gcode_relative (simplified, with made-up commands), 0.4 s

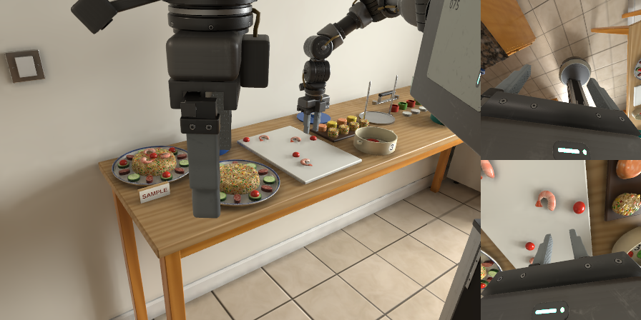R 280 -595 78, 0 0 -100, -81 -59 0, 34. L 514 369 441, 0 0 -100, 0 -100 0, 110. Camera 477 669 604, 4 -89 -46, -100 -5 1

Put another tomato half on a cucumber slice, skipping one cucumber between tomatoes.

T1 G91 G1 X-15.8 Y-43.9 Z-11.5 A0.0 B0.1 C-4.2 S33.7
